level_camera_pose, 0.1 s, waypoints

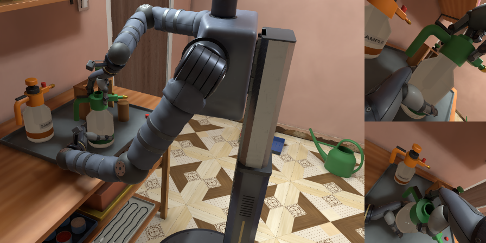R -279 542 1105, -2 100 -3, -76 1 66, 56, tips 13 12 124, 24 83 125, 7 84 125, -10 43 56, -22 42 51. L -270 681 1107, 72 21 67, 65 15 -75, 96, tips 15 3 125, 21 -112 119, 4 -102 126, -12 -102 123, -28 -105 101. Base. Camera 1558, 3 49 87, 100 -6 0
R430635526498600497424501566056t500500500i500500500m500500500r500500500l500500500 L432670527572521567565515425096t500500500i500500500m500500500r500500500l500500500 B500500500

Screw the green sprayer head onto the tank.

R430636526498600499484501599042t506541489i497479496m499478494 L432671527571521567566515426080t497467501i500508503m500525499r500505501l500501501 B500500499
